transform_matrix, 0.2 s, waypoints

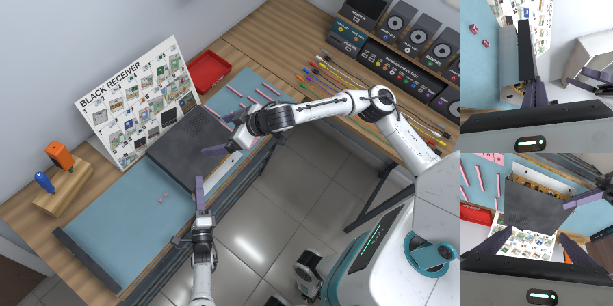R 649 -5 243, 57 15 -81, -25 97 0, 128. L 625 90 95, 73 -68 8, -11 0 99, 2. Base. Camera 353 456 1109, 23 -44 -87, -75 -65 14
right matrix: -0.783 -0.252 0.569 0.649 -0.204 0.968 0.148 -0.005 -0.588 0.000 -0.809 0.243; gripper: 0.128
left matrix: 0.676 -0.113 0.728 0.625 0.733 -0.003 -0.680 0.090 0.078 0.994 0.081 0.095; gripper: 0.002
base: 0.000 0.000 0.000

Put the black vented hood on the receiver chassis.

right matrix: -0.782 -0.252 0.570 0.649 -0.204 0.968 0.148 -0.005 -0.589 0.000 -0.808 0.244
left matrix: 0.677 -0.088 0.730 0.625 0.734 0.010 -0.679 0.090 0.053 0.996 0.071 0.085; gripper: 0.000
